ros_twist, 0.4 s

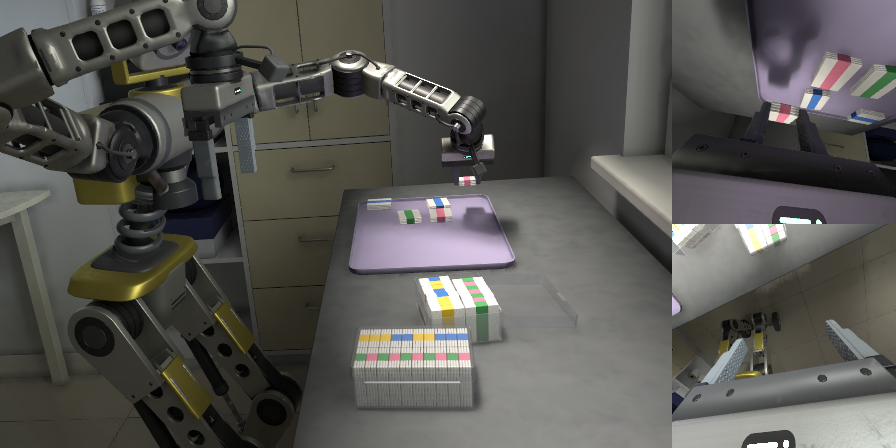R 317 -342 308, 0 0 -100, 0 -100 0, 110. L 564 379 94, -5 59 -80, -99 -11 -1, 37. Base. Camera 664 -1103 518, -26 91 -33, 97 24 -8

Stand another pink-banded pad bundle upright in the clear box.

right_twist: {linear: {x: 0.000, y: 0.000, z: 0.000}, angular: {x: 0.00, y: 0.00, z: 0.00}}
right_gripper: {position: 0.110}
left_twist: {linear: {x: 0.006, y: -0.206, z: 0.099}, angular: {x: -0.71, y: -0.14, z: 0.08}}
left_gripper: {position: 0.036}
cmd_vel: {linear: {x: 0.000, y: 0.000}, angular: {z: 0.000}}
